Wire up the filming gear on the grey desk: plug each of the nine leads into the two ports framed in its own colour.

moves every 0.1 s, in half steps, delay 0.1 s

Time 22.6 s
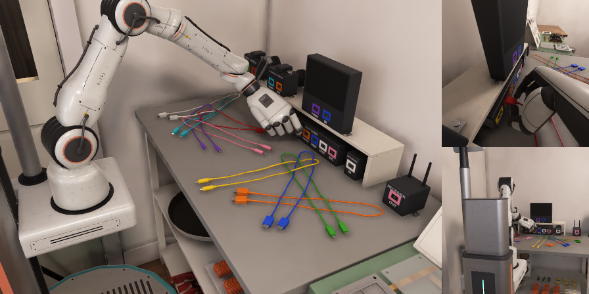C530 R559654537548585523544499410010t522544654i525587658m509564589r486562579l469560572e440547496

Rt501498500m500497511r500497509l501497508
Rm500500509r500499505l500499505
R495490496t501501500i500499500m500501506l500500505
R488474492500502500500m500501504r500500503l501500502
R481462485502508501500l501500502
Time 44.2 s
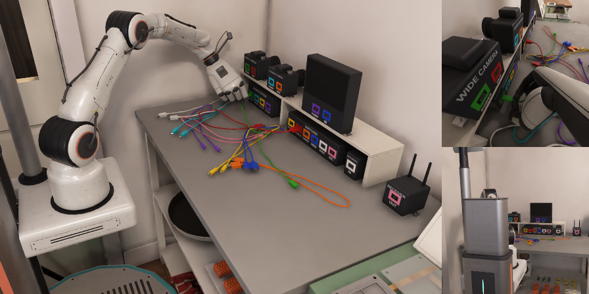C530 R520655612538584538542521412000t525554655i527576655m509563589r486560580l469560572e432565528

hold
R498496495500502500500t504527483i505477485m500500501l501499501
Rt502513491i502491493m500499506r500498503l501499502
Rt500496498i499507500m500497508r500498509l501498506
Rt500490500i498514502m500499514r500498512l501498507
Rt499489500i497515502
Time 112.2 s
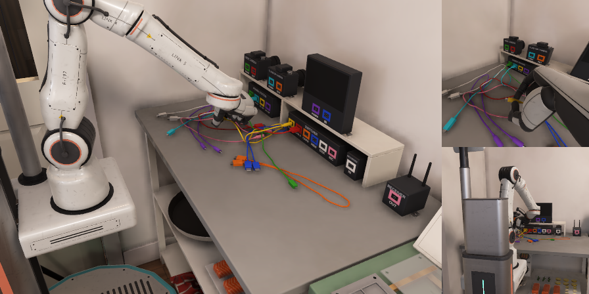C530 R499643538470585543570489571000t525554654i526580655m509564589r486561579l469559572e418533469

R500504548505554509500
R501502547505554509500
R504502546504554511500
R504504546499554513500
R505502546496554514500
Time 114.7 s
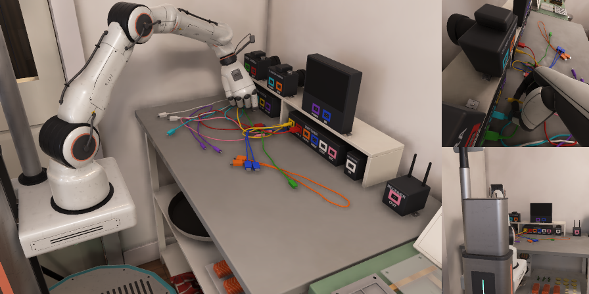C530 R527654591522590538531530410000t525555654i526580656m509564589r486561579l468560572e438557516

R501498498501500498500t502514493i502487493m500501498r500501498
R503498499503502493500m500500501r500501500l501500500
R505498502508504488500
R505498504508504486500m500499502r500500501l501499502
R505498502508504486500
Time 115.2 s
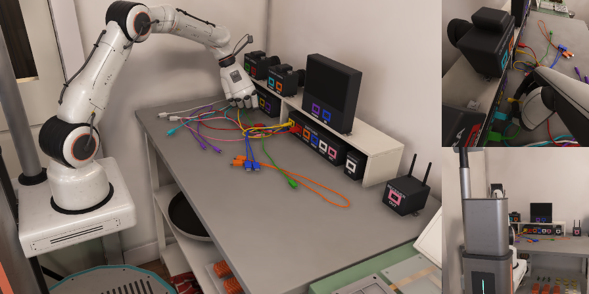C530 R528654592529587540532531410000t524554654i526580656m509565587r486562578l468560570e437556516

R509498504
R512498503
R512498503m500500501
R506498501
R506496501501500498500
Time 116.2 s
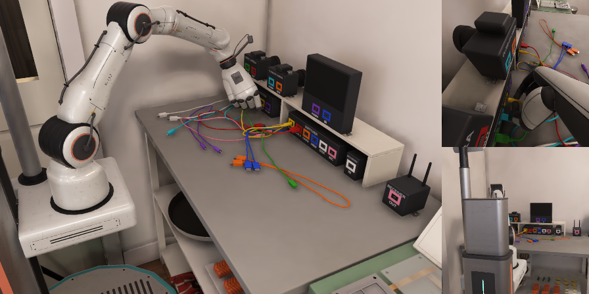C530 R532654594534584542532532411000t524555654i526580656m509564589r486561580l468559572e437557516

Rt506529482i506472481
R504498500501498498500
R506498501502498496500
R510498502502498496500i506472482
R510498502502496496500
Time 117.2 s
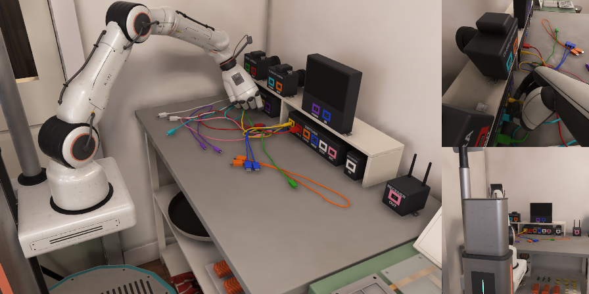C530 R533655594535582544535532412000t522555654i526580656m509564589r486561580l468559572e437557516

R510500502504498491500
R512496503499498502500
R511492505493500515500
R511496505498500504500
R510502502505498489500
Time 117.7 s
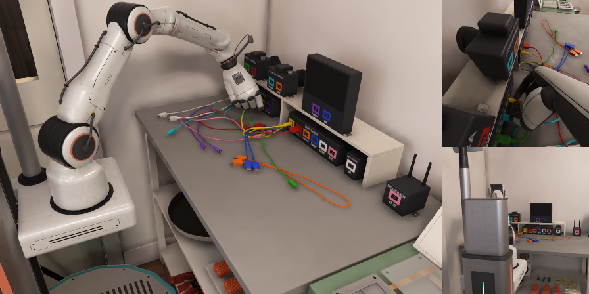C530 R534654594534584543534532411000t521555654i526580656m509564589r486561580l468559572e437557516

R508500501501498498500
R508494501494500513500
R508496501497500507500
R508500501503498497500
R506500501504498495500
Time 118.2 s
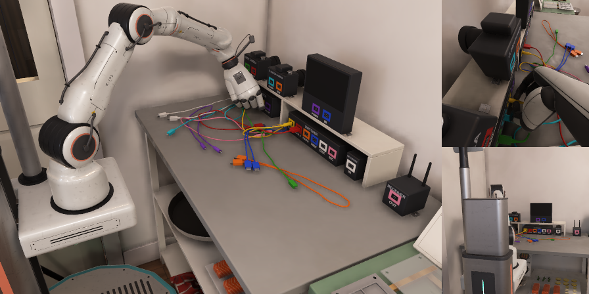C530 R534655594534583543534532412000t522555654i526580656m509564589r486561580l468559572e438558517

hold
R505498502
R505498502500500500500
hold
R508498501
R512498503499500502500
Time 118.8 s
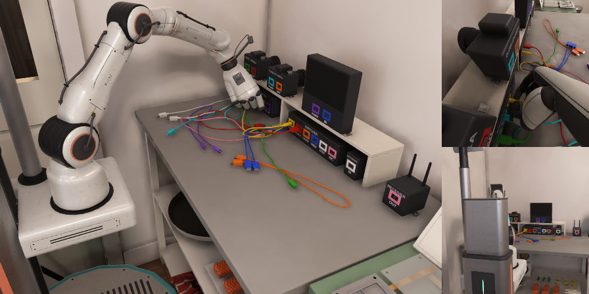C530 R534655594536582544535532412000t522555654i526580656m509564589r486561580l468559572e437557516

R513498506498500504500
R515498507498500504500
R515498505
hold
hold
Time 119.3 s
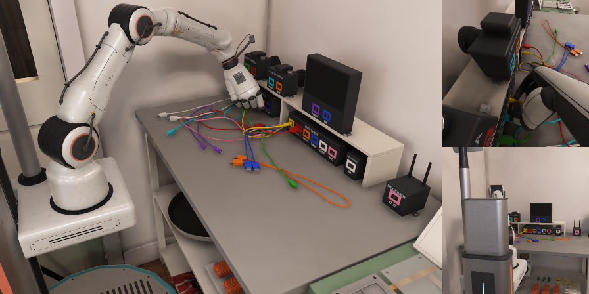C530 R534655595534584543533532411000t521555653i526580656m509564589r486561580l468559572e438559517

R508498501
R504498500
R500498500
R498498499
hold
hold
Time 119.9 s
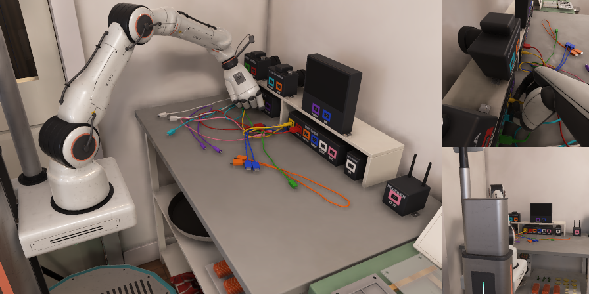C530 R534655595534583543534532411000t522555654i526580656m509564589r486561580l468559572e438558517

Rt506526485i505475484m500499501r500499501l501500501
Rt505513492i503487492m500498507r500500504l501499502
Rt503497499i500501499m500498514r500495508l501497507
Rt502491501i498507501m500500511r500498507l501497511
Rt502491501i497508501m500500509r500499505
R499498497t501492502i498507502m500500503r500500503
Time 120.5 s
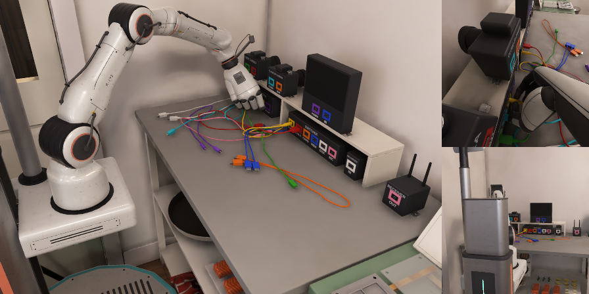C530 R534654595534583543534532412001t524550654i526584656m509562602r486558587l469556581e438558517

Rt500498501i499502501m500500503r500500503l501500502
Rm500500502r500500503
R495490496r500500503
R489474491i500499499
R477462483500506500500r500499502
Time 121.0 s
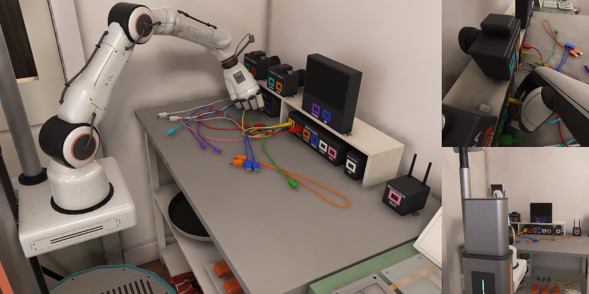C530 R534653594534583543534532412007t524546655i525588657m509562606r486558592l470556585e438558516

R463456475497514501500
R455460469495524502500i500499500
R453466463495532502500
R455476458495536502500
R459480455495538502500
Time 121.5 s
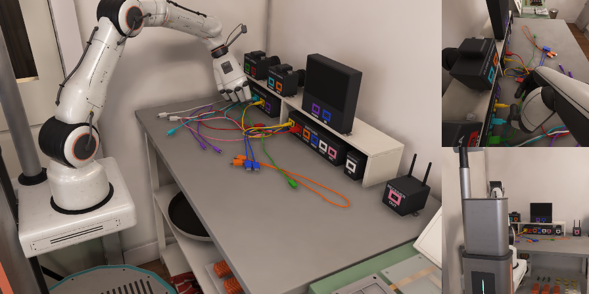C530 R524643586541585534516530406007t524546655i525587657m509562606r486557593l470556585e432552513

R461486451494538504500
R462488448492538503500
R465490447492538503500
R466490445492538503500
R463494441492540503500
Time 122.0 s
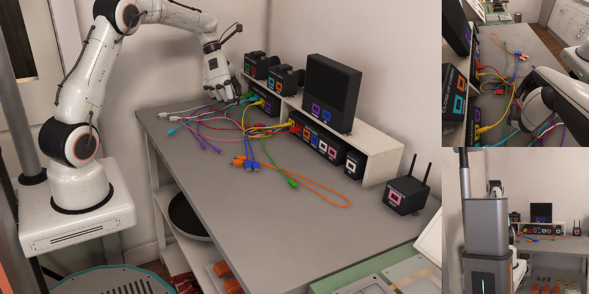C530 R514640572548587514482525405007t524546655i525587657m509562606r486557593l470556585e430551512

R462496439492540503500
R464500438489538504500
R462502434489538504500
R461506432489538504500
R458508428487538505500
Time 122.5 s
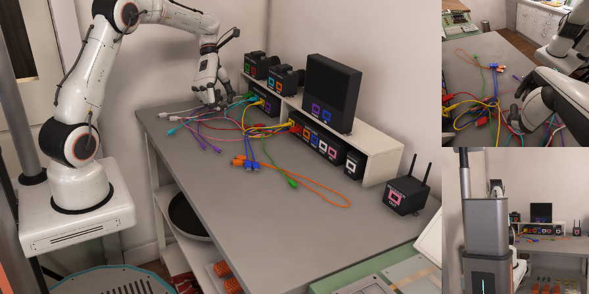C530 R504640555547588490450517415007t524546655i525587657m509562606r486557593l470556585e430550510

R457516426486538507500
R459522426486536507500
R462532424486536507500
R466544425486532507500
R477552435488524508500
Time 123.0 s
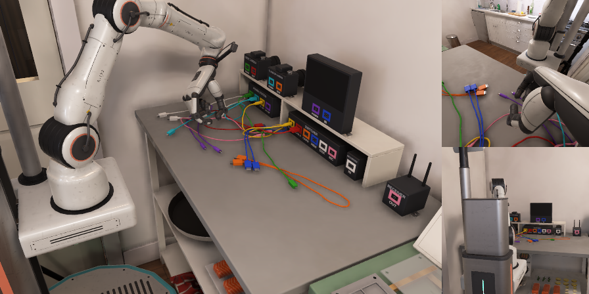C530 R492646534535587466424506435007t524546655i525587657m509562606r486557593l470556585e432548507

R490550454493512506500
R498538475
hold
R500502496
hold
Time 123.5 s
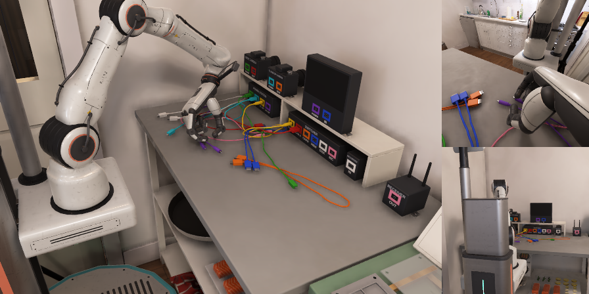C530 R490655526530587460419500441007t524546655i525587657m509562606r486557593l470556585e436550507

R499498497
R504502491
R514512478
R520520470
R516520474
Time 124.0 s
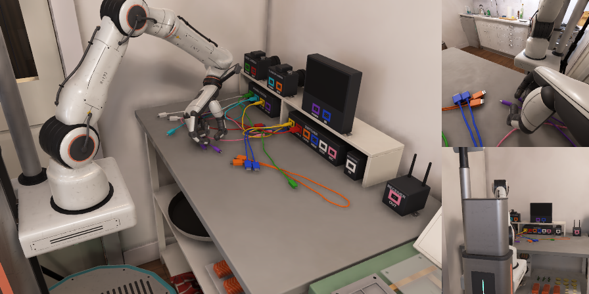C530 R492657523530587460419500441007t524546655i525587657m509562606r486557593l470556585e437550507

R512518483
R507516490
R502514495
R499510497
R499510497
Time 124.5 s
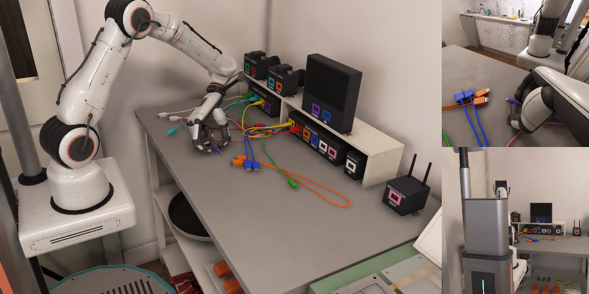C530 R494662520529587460419500441007t524546655i525587657m509562606r486557593l470556585e439552507

Rr500500501
hold
hold
Rt500501500i500499500
Rt500504500i501495500
hold
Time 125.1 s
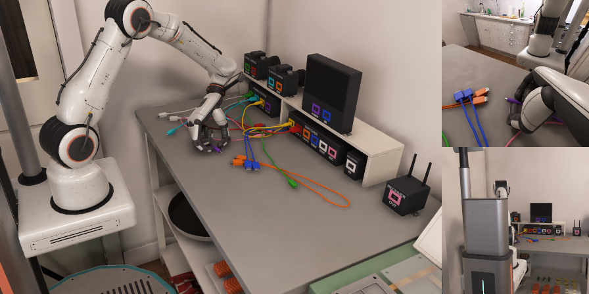C530 R494662520529587460419500441006t525547654i525587656m509562606r486557594l470556585e439552507

Rt499504500
Rt499503500i500496500
Ri500496500
Rt499503500i500496500
Rt499499500i500499500
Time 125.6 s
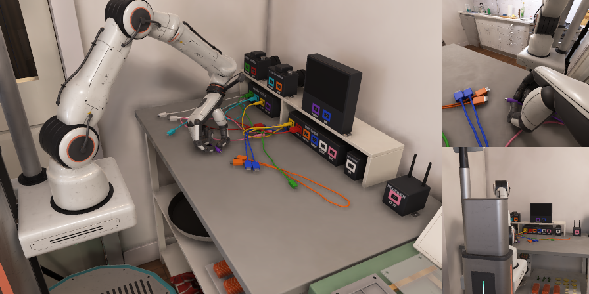C530 R494662520529587460419500441000t525551654i526580656m509562606r486557594l470556585e439552507

Rt500504498i501496498m500500497r500500498l500500498
R500504496498498499500t500508496i501492496m500499495r500500496l500500496
Rt501511495i502490495r500500496l501500496
R500498496m500500495r500500496l501501496
R500490496t501511496i502491496m500500495r500500496l501501496
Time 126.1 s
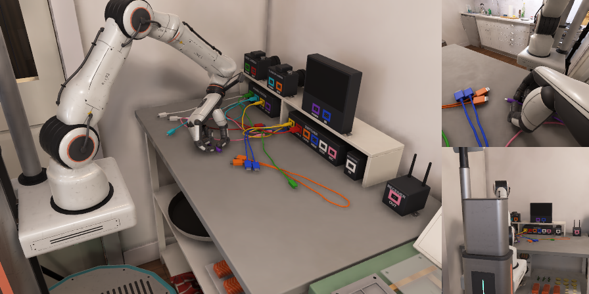C530 R494663520530587460420500440000t525552653i526578655m509561601r486557590l470556581e439552507

R499478497r500501496
R498472499t500506498i500494498m500500496r500501496l500501497
R498466499t500504498i500496498m500500496r500501496l500501497
R499464497m500500496r499501496l500501497
R499474497m500500496r499501496l500501497
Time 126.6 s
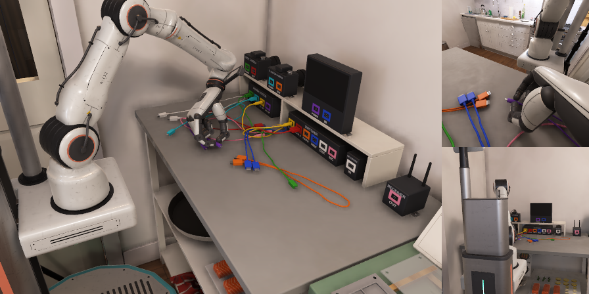C530 R494656520530587460420500440000t525553654i526578656m509562594r486558583l470558575e438550505

R499490497t501505497i501495497m500501497r499501497
Rt501505498m500501497r500502498l500501498
Rt501504498i501496498m500502498
R499496497t501505498r500502499
R503480503502494501500t501509496i502492496m500501501r499501501l501500501
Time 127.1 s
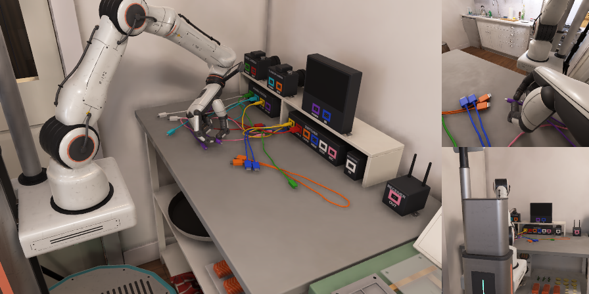C530 R494654520530587460420500440000t525552654i526578656m510563589r486560580l469559572e437549504

R505460513504484502500t501513494i502488493
R509454524508474501500t502514494i502487493m499500500r500501500
R513462530510468502500t502516492i502485491m500500499r500501499l500500499
R517472536510466502500t502513494i503488493
R518480539510466502500
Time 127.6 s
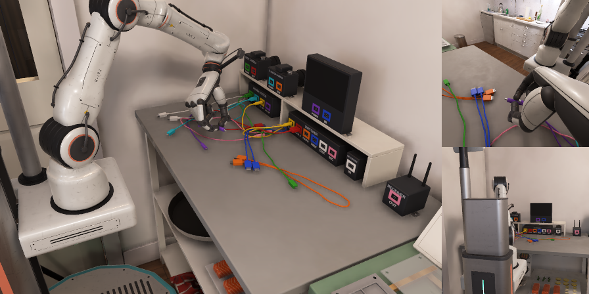C530 R497645527535589472434503425000t525553654i526578656m509564589r486561580l469559573e432545502

R519484541510464502500
R520486542511464500500
R520490542511464500500t502516492i501485491
R522496543512466503500t503519490i502482489
R521498545512466503500t504522488i504479487
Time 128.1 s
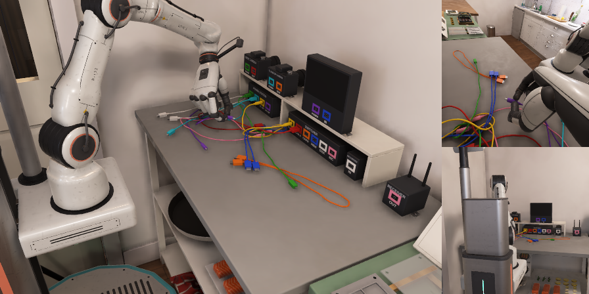C530 R503642540538592493462509408000t525553654i526578656m509564589r486561580l469559572e428543501

R523500546513464501500t503519490i504482489m500500499r500500499
R523502546513464501500t503522488i504480487
R524506544513464501500t504525486i505477485
R525510546513464501500t505527483i506475482
R527512547512466503500t505529482i506473481m500500501
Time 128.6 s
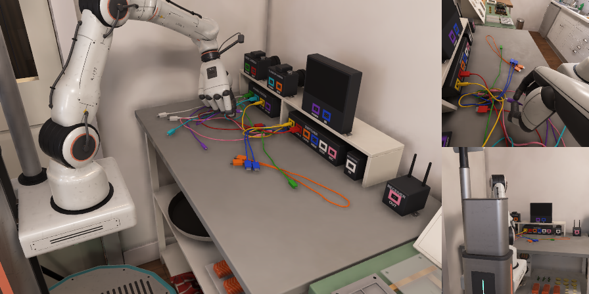C530 R510644554534593515494518402000t525553654i527578656m510564588r486561579l469559572e427543501

R532514550512466503500i506473481
R537518550513464501500
R544522553513464501500
R550526555513466501500
R552524550511474500500
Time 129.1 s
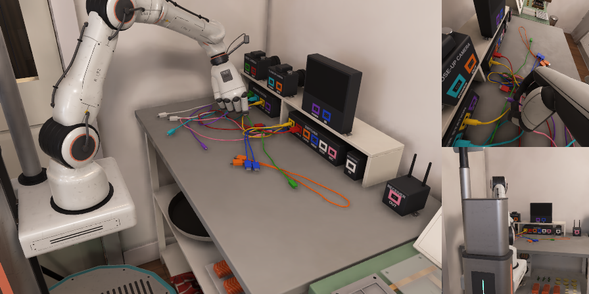C530 R520649571523591534524528407000t525554654i526578656m510564589r486561579l469559572e430545503

R554520542508484501500
R546514530504492500500
R535510520
R519504506
R507500499t504525484i506476483m500500499
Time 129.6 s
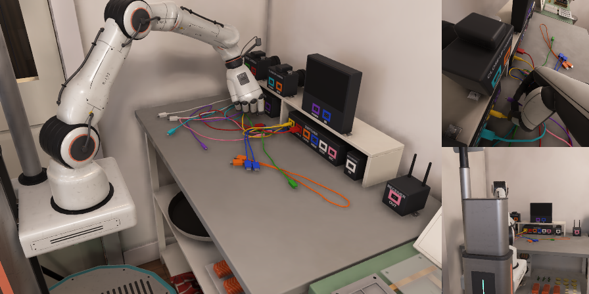C530 R531654581518590539534532412000t525554654i526578656m510564589r486561579l469559572e438553509

Rt504526484i506475483
R499498497t503522487i505479486m500501498r499501498l500501499
Rt503518489i504482489m500501497l500501498
Rt502514492i503486492r499502498
Rt502512493i503488493m499500500r500501499l501500500
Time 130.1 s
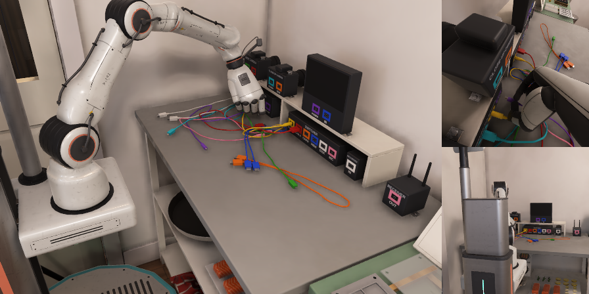C530 R532654581519590540534532412000t526554654i526578656m510565586r485562578l468560571e439553510

hold
Rm500500502r500499501l501499501
hold
R504498502500498500500
R510498507499492502500
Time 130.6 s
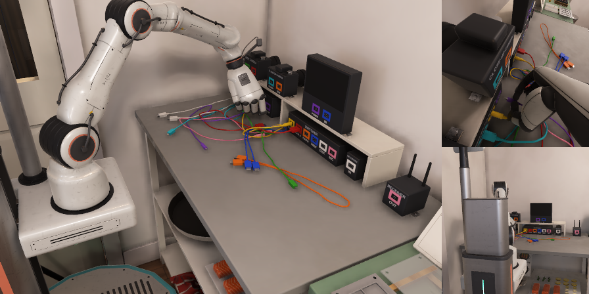C530 R532654581518590540534532412000t526553654i528578656m509565588r485561578l468559571e439553510

R515498507499492502500
R515498505
R509498504
R507496503
R506498501
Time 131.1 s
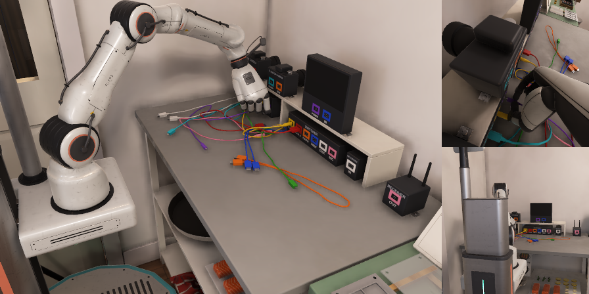C530 R535654583516590540537532413000t526553654i528578656m509565588r485561578l468559571e441555511

R509498500
R507496499t502516492i501485491m500499501r500500501l501500501
Rt503519490i502482489
Rt504522488i503479487
Rt505524486i505477485
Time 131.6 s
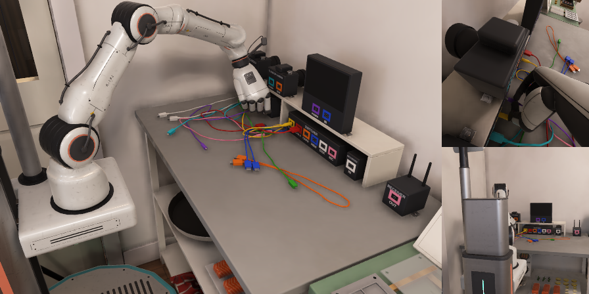C530 R536654583516590540538532413000t525553654i526578656m509564589r486561579l468559572e442556512

Rt506528483i506474482
Rt506528482i506474481
hold
hold
hold
R505496498502496501500
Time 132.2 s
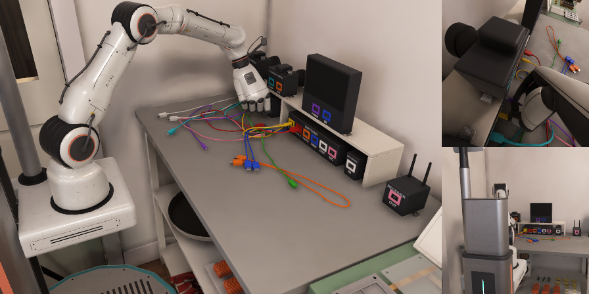C530 R536655583516590540538532413000t525554654i526578656m509564589r486561579l469559572e442556512

R510496498502494501500
R512496499500492500500
R513496499500492500500
R515496500
R516496503501496498500
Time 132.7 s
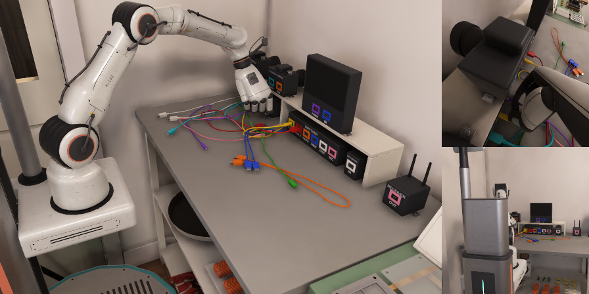C530 R537655583513590541542532415000t524554654i526578656m509564589r486561579l469559572e442556511

R516496503
R514498502
Rt505528483i506473481
hold
hold
R506498501
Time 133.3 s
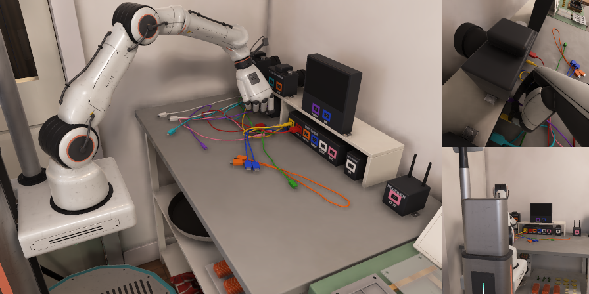C530 R538655584513590541543532416000t524554654i526578656m509564589r486561579l469559572e443557511

R503498499
R501498498
R499498497
R499498497
hold
hold
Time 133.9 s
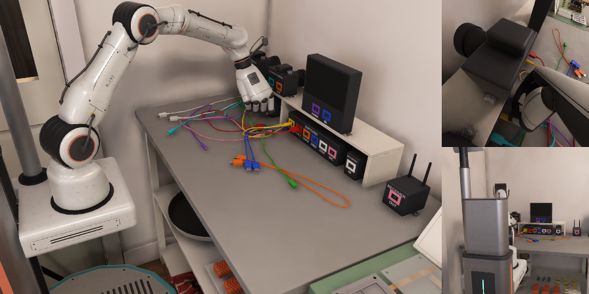C530 R538655583513590541544532416000t524554654i527578656m509564589r486561579l469559572e442556511

Rt502515492i503485491
Rt500500499i500499500
Rt500499500i500501500
Rt500498500i499502500
Rt500498500i500502500
Rt500497500i499503500
Rt500493500i499507500m500499506r500497504l501498504
Ri499507500m500499508r500496505
Rt500497501i499504500m500499508r500497509l501497508
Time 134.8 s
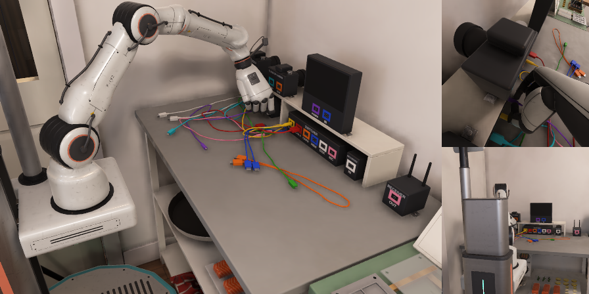C530 R538655584513590541544532416002t524549654i526583656m509563590r486560580l469559573e442556511

Rt500500501m499500509r500499506l500499505
R495490496m499500508l501499504
R489476491t500501500m500498505r500500503l501500502
R475460482498502499500m500500503r500500503l501500502
R456452476495502496500m500500502r500500503l500500502
